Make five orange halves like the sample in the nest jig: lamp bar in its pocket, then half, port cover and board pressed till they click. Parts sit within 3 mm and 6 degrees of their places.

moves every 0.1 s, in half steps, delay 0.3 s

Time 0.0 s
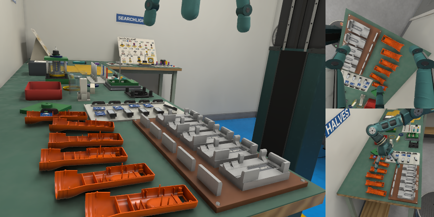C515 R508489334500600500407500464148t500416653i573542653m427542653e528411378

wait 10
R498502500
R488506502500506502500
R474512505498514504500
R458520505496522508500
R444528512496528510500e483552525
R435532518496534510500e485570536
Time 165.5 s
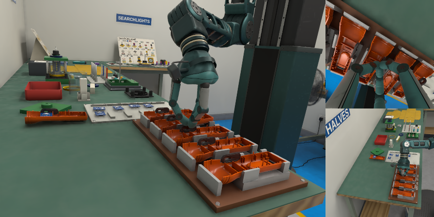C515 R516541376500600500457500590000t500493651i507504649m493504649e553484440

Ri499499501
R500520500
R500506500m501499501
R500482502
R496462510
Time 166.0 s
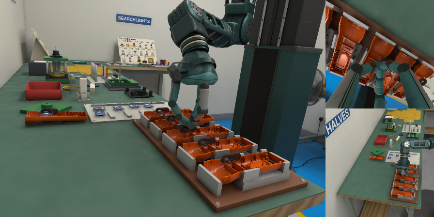C515 R516542376499600499457500590000t500493651i506504648m493504648e553484440

R481458541
R468472571
R466490573
R472504559
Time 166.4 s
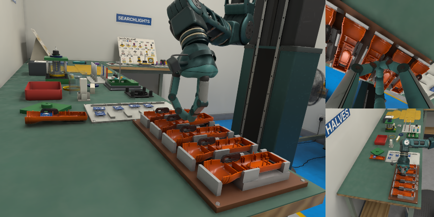C515 R515536378500600500457500590000t500493651i507504650m493504650e553484441

R481512535
R491516516
R496512506
hold
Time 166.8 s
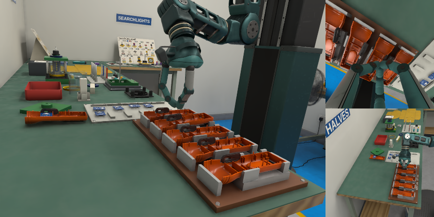C515 R509534391500600499457501590000t500493651i507504650m493504650e557483441

R500500502
hold
R500502500
R500514498
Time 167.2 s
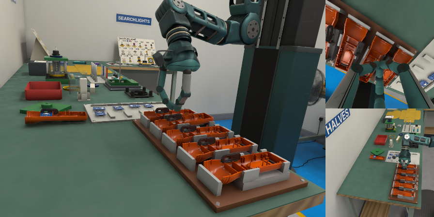C515 R508537393500600500457500590000t500493651i507504650m493504650e558483441

R500524500
R500526500
R500522500
R502522500
R502528500
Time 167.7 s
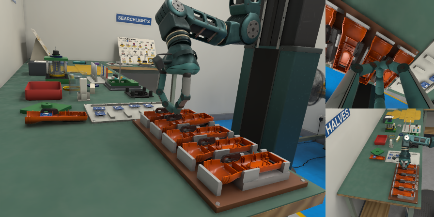C515 R508539393500600500457500590000t500493651i507504650m493504650e558483441

R502532500i499499500
R502534500
hold
hold
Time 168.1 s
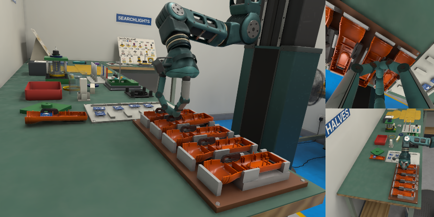C515 R508541393499600499457500590000t500493651i507504648m494504648e558483441

R504522500
R504510500
R502486502
R498464510
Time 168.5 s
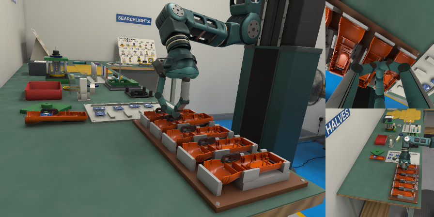C515 R508541393499600499457500590000t500493651i507504647m494504647e558483441

R483460539
R468472569
R466490573
R470504559
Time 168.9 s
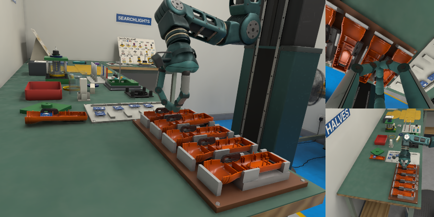C515 R507536395500600500457500590000t500493651i508504650m493504649e558484441

R479512537
R489514518
R498510506
hold
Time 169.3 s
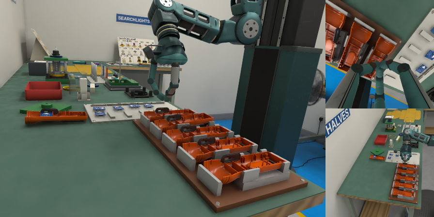C515 R501535409500600499457501590000t500493651i508504650m493504649e558484438

hold
hold
R506490492500502500500
R517480481500504500500
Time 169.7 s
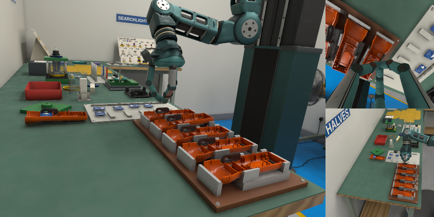C515 R500537410500600500457500590000t500493651i508504650m493504649e557484438

R539482461500508500500
R558492442500512500500
R570504432500514500500
R566514434498514500500
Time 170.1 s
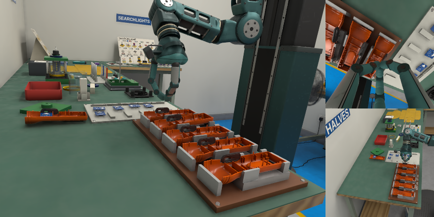C515 R502534407500600500459500591000t500493651i508504650m493504649e558483439

R543530457
R517542481498504500500
R504540494
R500528498
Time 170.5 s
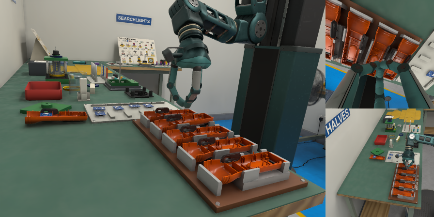C515 R515535395500600501467499594000t500493651i508504650m493504649e564482446

R500518500
R500514500
R500510500
R498506500
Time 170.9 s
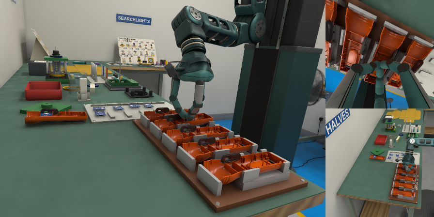C515 R517543392500600500468500595000t500493651i508504650m493504649e565482448

R498506500i499499500
R496506500
R496506498
R494506498
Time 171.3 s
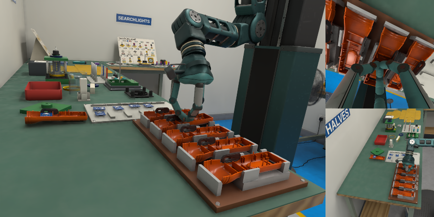C515 R517544392500600500468500595000t500493651i507504650m493504650e565482448

hold
Ri499500500
hold
Ri500500501
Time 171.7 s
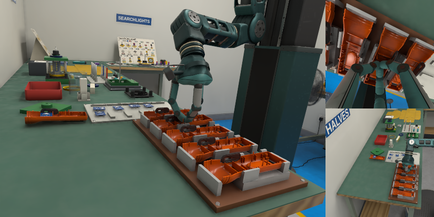C515 R516544392500600500468500595000t500493651i507504650m493504650e564482447

R500502502
hold
R502504504
R502510504
R502516504
R502520504
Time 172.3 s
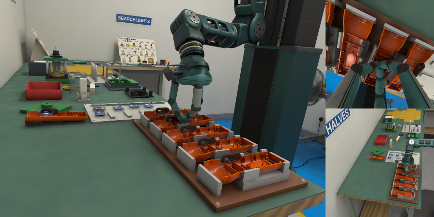C515 R516544392500600500468500595000t500493651i508504651m493504650e564482447

R502526504
R502530504
R500532506t500503499
hold
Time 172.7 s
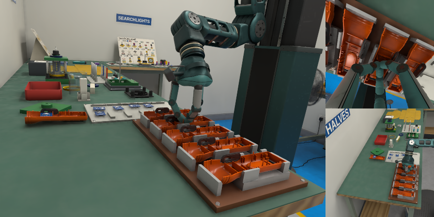C515 R516545391499600499468500595000t500494651i507504651m492504650e564482447

hold
R500520506
R500510506
R500500506
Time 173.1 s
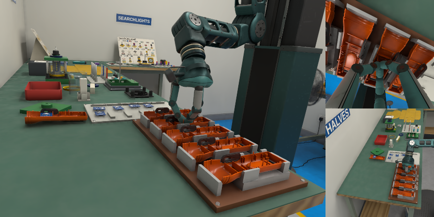C515 R516546391498600499468501595000t500495650i507504650m492505650e564482447

R500486506t500502499
R498460506
R492438512500500498500
R465448539500492500500
